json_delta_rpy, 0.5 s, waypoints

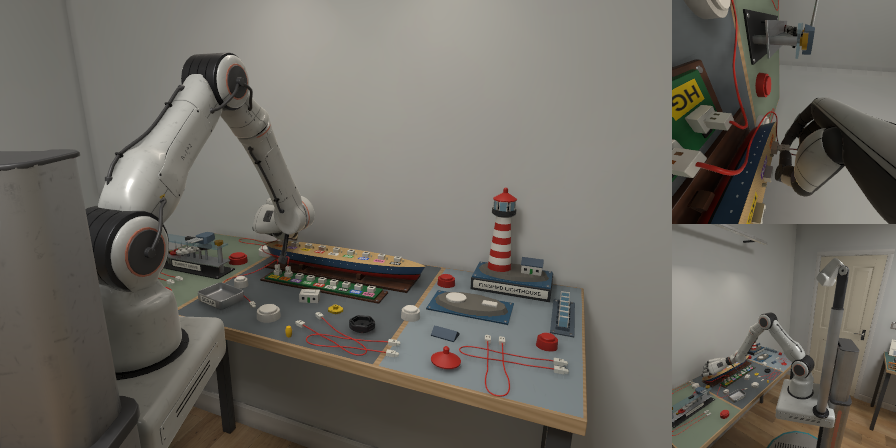R 791 -88 78, 82 -18 -54, 30 94 14, 0, tips 22 54 152, 26 80 156, 9 64 89, -14 61 79, -31 60 72. Base. Camera -574 -410 534, 95 11 -29, 11 -99 -2

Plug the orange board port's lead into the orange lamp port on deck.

{"arm": {"position": {"x": -1.1, "y": 0.7, "z": -0.8}, "rotation": {"roll": 1.4, "pitch": -0.2, "yaw": -0.1}, "thumb": {"thumb_x": 6.7, "thumb_y": 22.8, "thumb_z": -11.7}, "index": {"index_x": 6.0, "index_y": -24.2, "index_z": -15.8}, "middle": {"middle_x": 0.0, "middle_y": 0.0, "middle_z": 0.1}, "ring": {"ring_x": -0.1, "ring_y": -0.1, "ring_z": -0.4}, "little": {"little_x": 0.7, "little_y": 0.1, "little_z": 0.3}}, "base": {"forward": 0.0, "left": -0.1, "turn_left": 0.0}}
